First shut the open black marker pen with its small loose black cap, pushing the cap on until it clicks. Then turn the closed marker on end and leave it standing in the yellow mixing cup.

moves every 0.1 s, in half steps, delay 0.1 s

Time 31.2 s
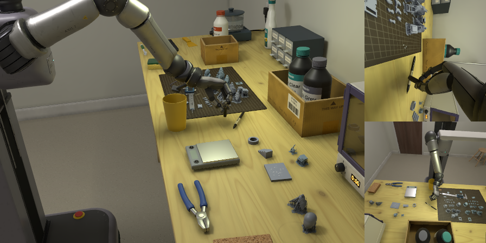C528 R524631521535580452590485542001t517530606i518549605m503537597r492532589e450542502

R501500451566538508500e501508399
R501502451566538508500
R501502449566538508500
R501502449566538508500
R501502449566538508500
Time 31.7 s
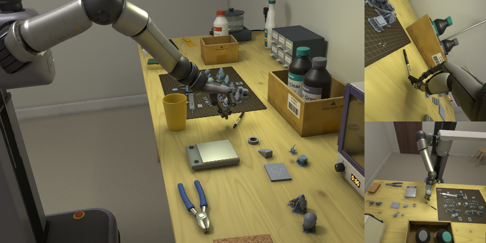C528 R524632512522596485598479509001t517530606i518549605m503537597r492532589e451543483

R501504449566538508500
R501504449566538508500
R499506450563536507500
R499508452561536508500
R497512459552532506500
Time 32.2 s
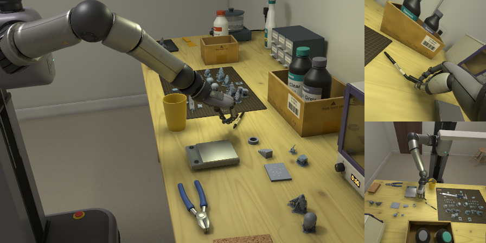C528 R525634503517596523596489476001t517530606i518549605m503537597r492532589e447548465

R498518467544526505500
R497526478530516503500
R498530486518510503500
R498528494
R499522498
